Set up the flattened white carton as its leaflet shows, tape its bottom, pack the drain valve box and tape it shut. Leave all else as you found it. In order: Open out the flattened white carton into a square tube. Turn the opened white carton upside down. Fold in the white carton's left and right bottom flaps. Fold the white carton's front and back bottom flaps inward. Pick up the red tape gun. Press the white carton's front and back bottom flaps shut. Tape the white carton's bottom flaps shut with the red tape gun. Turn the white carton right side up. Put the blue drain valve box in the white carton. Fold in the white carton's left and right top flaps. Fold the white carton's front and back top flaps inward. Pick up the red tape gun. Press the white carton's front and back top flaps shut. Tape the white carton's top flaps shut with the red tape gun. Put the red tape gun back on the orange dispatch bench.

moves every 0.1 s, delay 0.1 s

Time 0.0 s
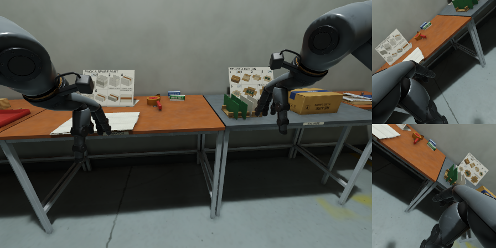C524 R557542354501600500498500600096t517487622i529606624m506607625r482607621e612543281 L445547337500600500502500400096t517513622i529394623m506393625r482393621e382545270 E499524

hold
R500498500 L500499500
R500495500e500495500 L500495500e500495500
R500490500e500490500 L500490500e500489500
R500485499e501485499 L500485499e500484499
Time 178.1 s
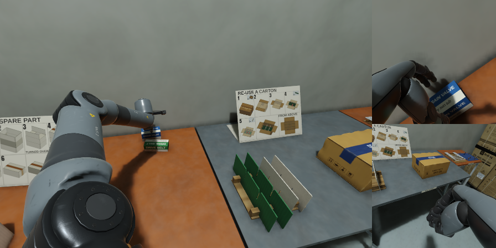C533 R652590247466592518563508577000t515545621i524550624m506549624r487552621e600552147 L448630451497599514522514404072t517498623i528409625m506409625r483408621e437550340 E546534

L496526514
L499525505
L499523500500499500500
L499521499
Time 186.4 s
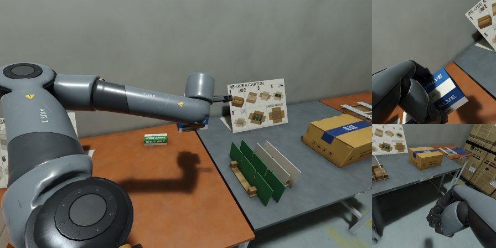C533 R652590246466592518563508577000t515545621i524550624m506549624r487552621e599552146 L504583387497599514524514404052t517492624i526423625m506423625r485423621e425531328 E546534

R499499498 B441502467
L500499498 B437502466
B435502466
B432502463
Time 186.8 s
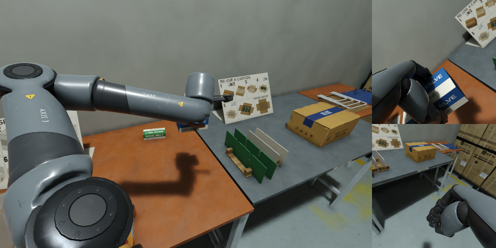C533 R652590246466592518563508577000t515545621i524550624m506549624r487552621e599552147 L505583387497599514524514404052t517492624i526423625m506423625r485423621e425531328 E546534

B430503462
L499499500 B429503461
L499499499500501500500 B429503462
L500499500 B428503463
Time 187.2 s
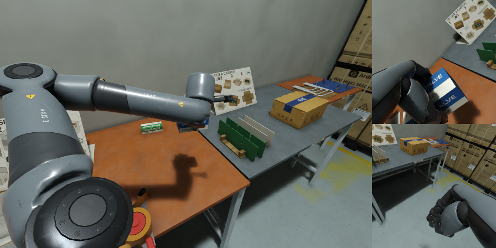C533 R652590246466592518563508577000t515545621i524550624m506549624r487552621e600552147 L505583387497599514524514404052t517492624i526423625m506423625r485423621e426531328 E546534

B428503462
B429503462
B430502463
B433502464
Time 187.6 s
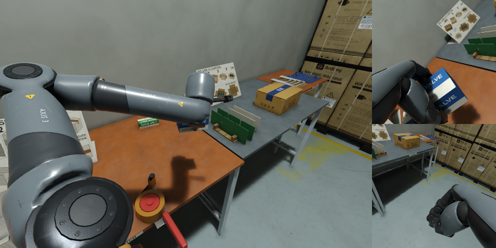C533 R652590246466592518563508577000t515545621i524550624m506549624r487552621e600552147 L505583387497599514523514404052t517492624i526423625m506423625r485423621e425531328 E546534

B435502464
B437502465
L500500501 B441502468
B445502470
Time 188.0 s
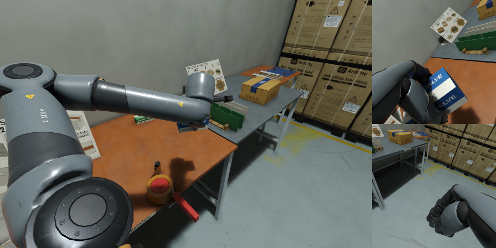C533 R652590246466592518563508577000t515545621i524550624m506549624r487552621e600552147 L505583387497599514523514404052t517492624i526423625m506423625r485423621e425531328 E546534

B450502473
B454501477
B459501480
B464501481
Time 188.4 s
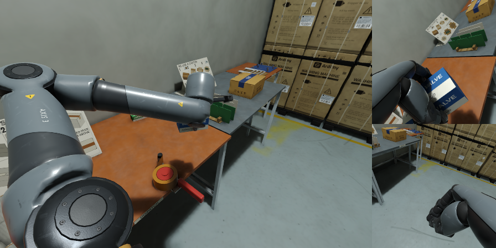C533 R652590246466592518563508577000t515545621i524550624m506549624r487552621e600552147 L505583388497599514523514404052t517492624i526423625m506423625r485423621e426531329 E546534

L500500501 B470501483
R501501502 L500500500 B476501487
R501501502 B482501491
B488501494
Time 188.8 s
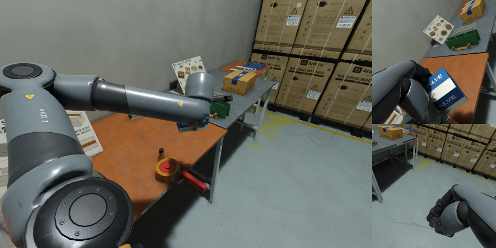C533 R652590247466592518563508577000t515545621i524550624m506549624r487552621e600552147 L505583388497599514523514404052t517492624i526423625m506423625r485423621e426531329 E546534

hold
B499500501
B500500505
B500500511
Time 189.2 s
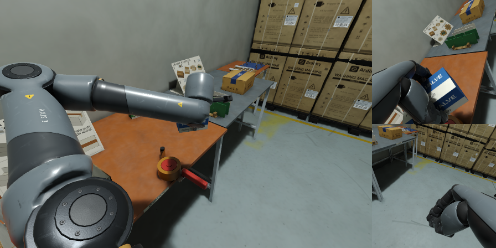C533 R652590247466592518563508577000t515545621i524550624m506549624r487552621e600552147 L505583387497599514523514404052t517492624i526423625m506423625r485423621e426531328 E546534

B500500518
B500500524
R499499501 L498499501500499500500 B500500530
R500500502 B500500536
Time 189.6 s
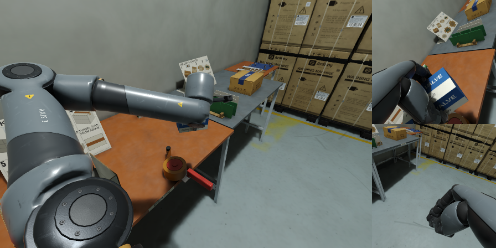C533 R652590247466592518563508577000t515545621i524550624m506549624r487552621e600552147 L505583387497599514523514404052t517492624i526423625m506423625r485423621e425531328 E546534

B500500541
L499500499 B500500546
R499499500 B500500551
L498499500 B500500556
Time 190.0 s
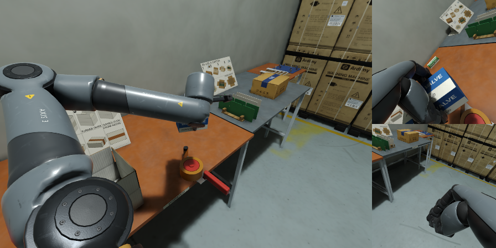C533 R652590247466592518563508577000t515545621i524550624m506549624r487552621e600552147 L504583387496599514524514404052t517492624i526423625m506423625r485423621e425531328 E546534

B500500560
B500500565
B500500569
B500500572
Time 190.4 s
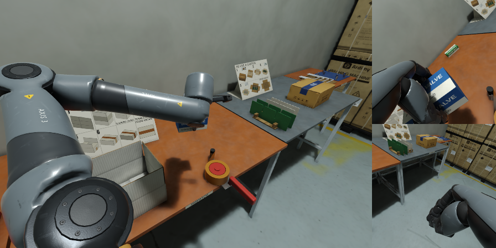C533 R652590247466592518563508577000t515545621i524550624m506549624r487552621e600552147 L504583388496599514524514404052t517492624i526423625m506423625r485423621e425531328 E546534

B500500575
R499500501 B499501578
L499499499 B499501580
B500501582
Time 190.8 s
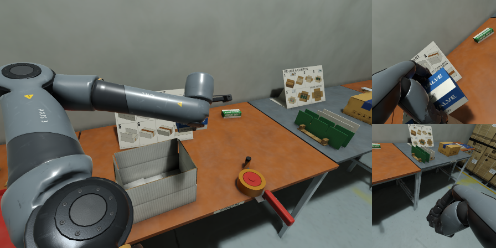C533 R652590247466592518563508577000t515545621i524550624m506549624r487552621e600552147 L504583388496599514524514404052t517492624i526423625m506423625r485423621e425531328 E546534

B500501584
L500500500 B500501585
B500501585
B499501585
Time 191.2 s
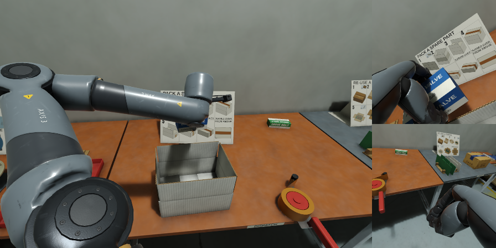C533 R652590247466592518563508577000t515545621i524550624m506549624r487552621e600552147 L504583387496599514524514404052t517492624i526423625m506423625r485423621e425531328 E546534

B499501585
B500501585
B500501584
B499501581
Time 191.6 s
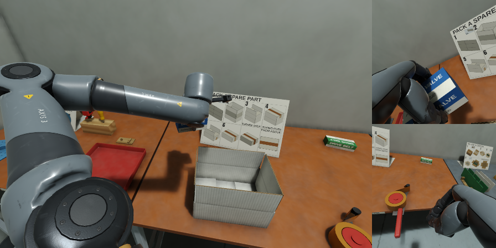C533 R652590247466592518563508577000t515545621i524550624m506549624r487552621e600552147 L504583388496599514524514404052t517492624i526423625m506423625r485423621e425531328 E546534

B499501579
B499501578
B499501575
R500499499 B499501571
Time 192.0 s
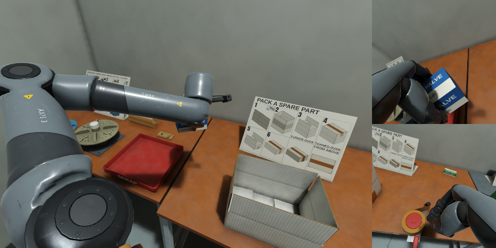C533 R652590247466592518563508577000t515545621i524550624m506549624r487552621e600552147 L504583387496599514524514404052t517492624i526423625m506423625r485423621e425531328 E546534

B499501567
B500501564
R500500499 B500501559
L501499500 B499501554
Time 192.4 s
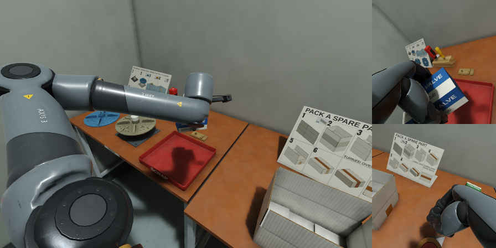C533 R652590247466592518563508577000t515545621i524550624m506549624r487552621e600552147 L504583387497599514524514404052t517492624i526423625m506423625r485423621e425531328 E546534

R500500499 B499501549
B499501546
B499501540
B499501534
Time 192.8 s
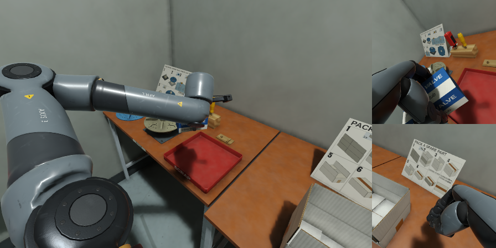C533 R652590247466592518563508577000t515545621i524550624m506549624r487552621e600552147 L504583388497599514524514404052t517492624i526423625m506423625r485423621e425531328 E546534

R500500499 L501499499 B499501529
B500501523
B500501517
R501500498 L501499500 B499501511
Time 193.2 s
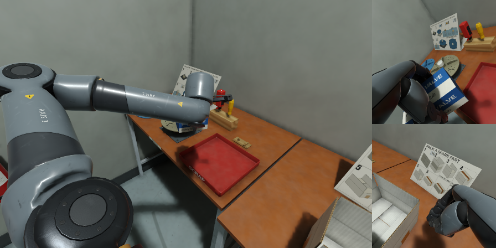C533 R652590247466592518563508577000t515545621i524550624m506549624r487552621e600552147 L504583387497599514524514404052t517492624i526423625m506423625r485423621e426531328 E546534

hold
hold
L500499499
hold
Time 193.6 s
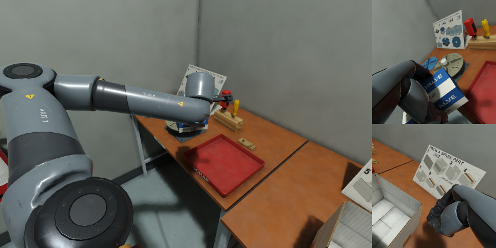C533 R652590247466592518563508577000t515545621i524550624m506549624r487552621e600552147 L505583388497599514524514404052t517492624i526423625m506423625r485423621e426531328 E546534

hold
hold
hold
B500500500 E496501
E479504
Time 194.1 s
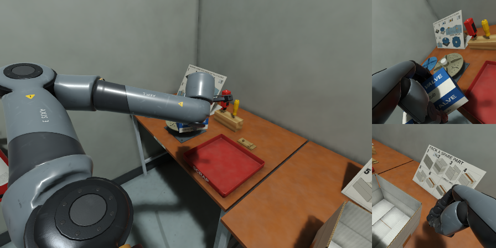C533 R652590246466592518563508577000t515545621i524550624m506549624r487552621e600552147 L505583387496599514524514404052t517492624i526423625m506423625r485423621e426531328 E546534

E450510
E417516
E388522
E368527
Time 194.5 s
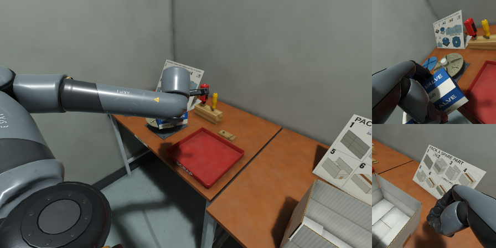C535 R647589273463592512549508587000t515545621i524550624m506549624r487552621e613551166 L477583386494599513540514410052t517492624i526423625m506423625r485423621e409530314 E536536

E361528
E367527
E386523
E415517
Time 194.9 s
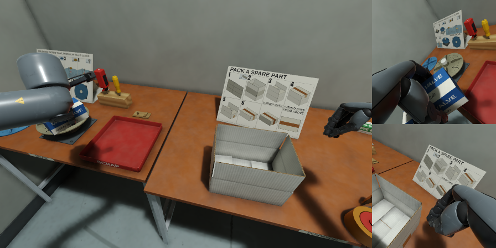C542 R598587348463592490493508599000t515545621i524550624m506549624r487552621e629549239 L394580348488599507583514447052t517492624i526423625m506423625r485423621e378528251 E503542

E450510
hold
hold
Lt500474496i500513497m500506499r500504499
